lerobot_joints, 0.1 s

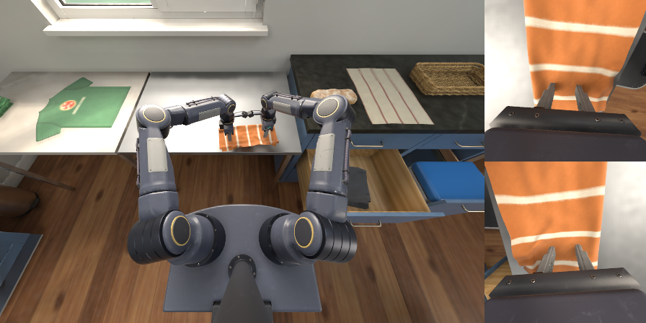R joints 7 72 24 61 -51 61 -65, 614 -127 368, 0 0 -100, 99 12 0, 40. L joints 11 78 44 65 -71 69 -37, 590 71 368, 0 0 -100, -99 -12 0, 40. Torso joints 555. Base. Head 0 62. Camera 39 0 1102, 47 0 -88, 0 -100 0
{"right_j1.pos": 6.7, "right_j2.pos": 72.2, "right_j3.pos": 24.0, "right_j4.pos": 60.7, "right_j5.pos": -50.7, "right_j6.pos": 61.3, "right_j7.pos": -65.2, "right_grip.pos": 36, "left_j1.pos": 10.7, "left_j2.pos": 78.3, "left_j3.pos": 43.7, "left_j4.pos": 65.3, "left_j5.pos": -71.3, "left_j6.pos": 69.5, "left_j7.pos": -36.8, "left_grip.pos": 36, "t1.pos": 554.8, "forward.pos": 0.0, "left.pos": 0.0, "turn_left.pos": 0.0, "pan.pos": 0.0, "tilt.pos": 62.0}

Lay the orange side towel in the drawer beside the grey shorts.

{"right_j1.pos": 6.7, "right_j2.pos": 70.3, "right_j3.pos": 23.3, "right_j4.pos": 65.5, "right_j5.pos": -50.8, "right_j6.pos": 59.1, "right_j7.pos": -61.3, "right_grip.pos": 36, "left_j1.pos": 12.3, "left_j2.pos": 77.6, "left_j3.pos": 44.5, "left_j4.pos": 68.6, "left_j5.pos": -72.6, "left_j6.pos": 69.3, "left_j7.pos": -36.6, "left_grip.pos": 36, "t1.pos": 554.1, "forward.pos": -0.1, "left.pos": 0.0, "turn_left.pos": 0.0, "pan.pos": -0.1, "tilt.pos": 62.0}
